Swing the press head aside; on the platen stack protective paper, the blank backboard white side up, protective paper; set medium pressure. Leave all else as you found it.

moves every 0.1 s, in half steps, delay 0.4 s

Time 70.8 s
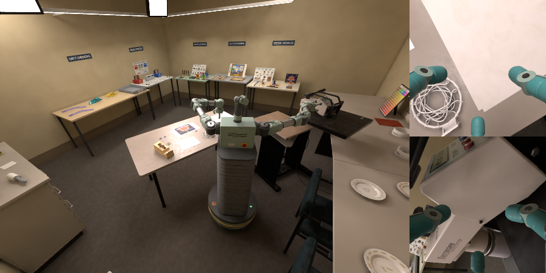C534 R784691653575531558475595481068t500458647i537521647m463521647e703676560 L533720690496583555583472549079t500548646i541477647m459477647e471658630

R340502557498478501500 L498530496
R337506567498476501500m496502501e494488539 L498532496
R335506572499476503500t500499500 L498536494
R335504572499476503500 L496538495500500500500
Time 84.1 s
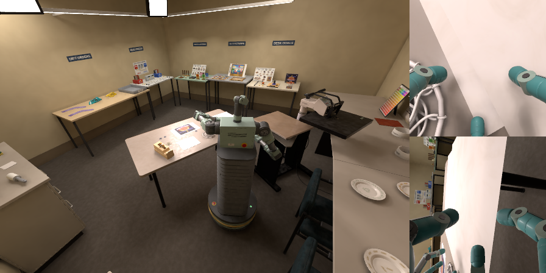C534 R614772663475534591479589461050t500467647i529517647m471517646e659762547 L533773689496584554583473549079t500548646i541477647m459476646e476693634

hold
R500502500498502505500
R501506502497506514500
R504514505494510526500
R507522506490514539500
R509526507487518547500e467518492
R509530507486520551500
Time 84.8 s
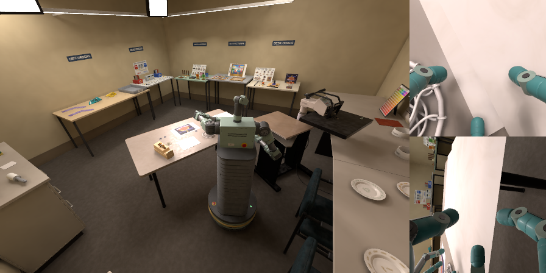C534 R614773664475534591478589460050t500467647i529517647m471517646e658762547 L533773689496584554583473549079t500548646i541477647m459476646e476693634

R508530510486520551500 Lm480491500
R507528512487520548500
R500522522490516539500t500504499i495497499m505497499
R493516531492512529500t500502500i498499500m502499500
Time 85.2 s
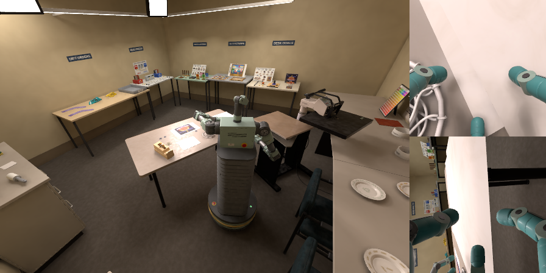C534 R615777665475534591458580458050t500467647i529517647m471517646e655764546 L533773689496584554583473549079t500548646i541477647m459476646e476693634

R483508544496506517500t500505499i493496498m506496498
R477500548t500502501i498499501m501499501
R476492547t500504501i497498501m503498501
R477486540t500501500i499499500m501499500e471500544
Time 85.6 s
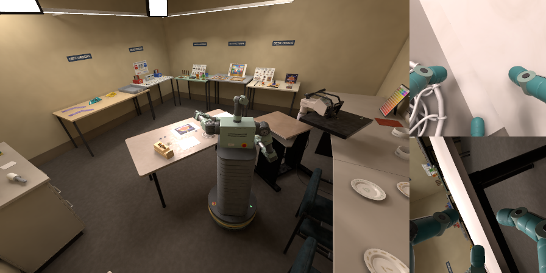C534 R616782667475534591431560459049t500468646i528516646m472516646e649767546 L532773689496584554583473549080t500548646i541477647m458476646e476693634

R484480530t500508497i490494496m510494496
R487476521t500501500i499500500m501499500
R492478512i501501501
R494484507t500500501i501500502m499501502
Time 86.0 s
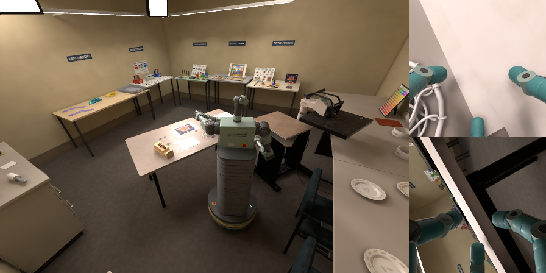C534 R613783675475533591426554460040t500472647i524514647m475514646e644767553 L532773689496584554583473549080t500548646i541477647m458476646e476693634

Rt500504500i497498501m503499501
Rt500505500
Rt500504500i496498500m504498500
Rt500504500i495497500m505497500
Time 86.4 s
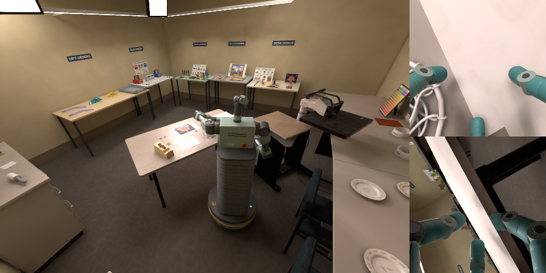C534 R611780679475533591426554460030t500476646i519511645m480511645e641767558 L532773689496584554583473549080t500548646i541477647m458476646e476693634

Rt500505500i495497500
Ri495497500m504497500
Rt500504500i495497500m505497500
Rt500505500i495497500m505497500
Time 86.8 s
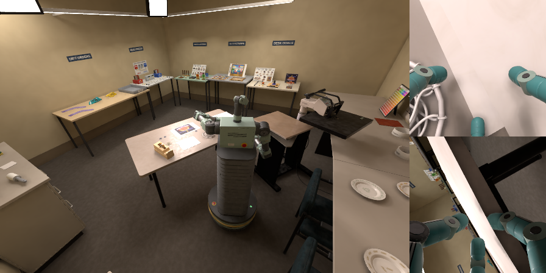C534 R610779680475533591426554460026t500479646i518510647m482511647e641767558 L532773689496584554583473549080t500548646i541477647m458476646e476693634

Ri495497500m505497500
Rt500505500i495497499m505497499
Rt500505500i495497499m505497499 Lm481492500
Rt500505500i495497500m505497500
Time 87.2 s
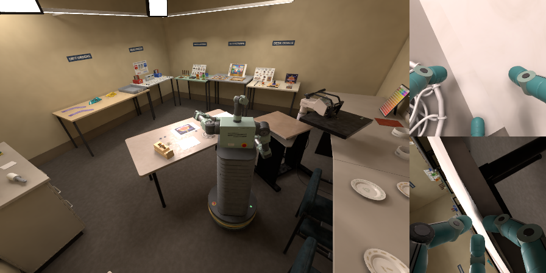C534 R610779680475533591426554460016t500484646i513507647m486508647e641767558 L532773689496584554583473549080t500548646i541477647m458476646e476693634

Rt500506499i494497499
Rt500507499i497499498m507497499
Rt500507499m509496498
Rt500507499m505498497
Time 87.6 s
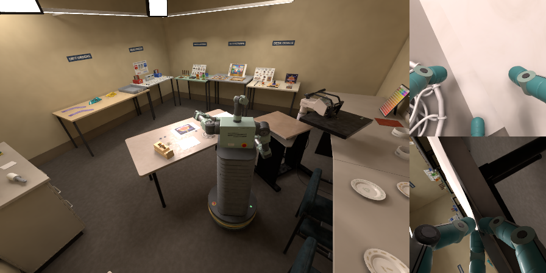C534 R610779680475533591426554460005t500489647i508505647m491505647e641767558 L532773689496584554583473549080t500548646i541477647m458476646e476693634

Rt500504499i494496497m505498497
Rt500508496i486491493m512493493
Rt500513492i479487487m520488487
R500496500t500517489i475484483m525486483 Lm481491501
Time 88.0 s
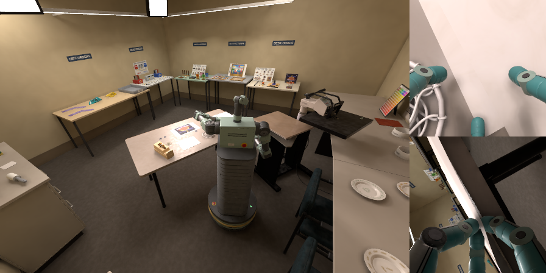C534 R610779680475533591426554460001t500494647i510506649m493503649e641767558 L532773689496584554583473549080t500548646i541477647m458476646e476693634

R500488500497500499500
R498476501
R498456501497500497500 Lm481491500
R495440504495500498500
